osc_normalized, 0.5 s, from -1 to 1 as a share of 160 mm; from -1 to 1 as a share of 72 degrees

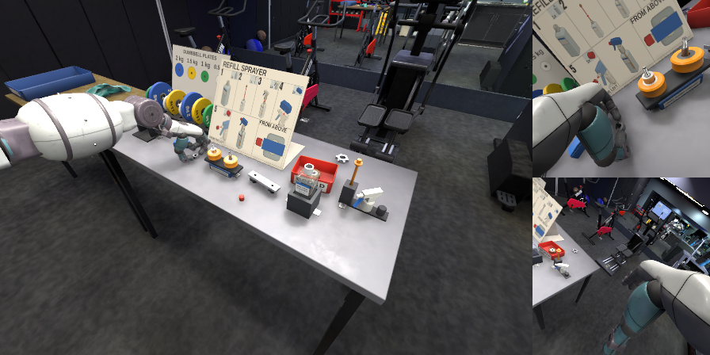R 480 -459 1271, 0 1 -100, 100 -1 0, 119, tips 21 -14 152, 30 130 154, 6 130 155. L 830 457 848, 0 -1 -100, -92 39 -1, 13, tips 24 -35 133, 26 -81 135, 8 -55 93. Base. Head 15 42. Camera 226 22 1370, 72 19 -67, 26 -97 0

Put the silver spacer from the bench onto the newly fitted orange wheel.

[0.000, 0.000, 0.000, 0.000, 0.000, 0.000, -1.00, 0.000, 0.000, 0.000, 0.000, 0.000, 0.000, 0.000, 0.000, 0.000, 0.000, 0.000, 0.000, 0.000, 0.000, 0.000, 0.90, 0.002, -0.032, 0.000, 0.002, 0.026, 0.002, 0.000, 0.000, 0.000, 0.000, 0.000, 0.000, 0.000, 0.000]
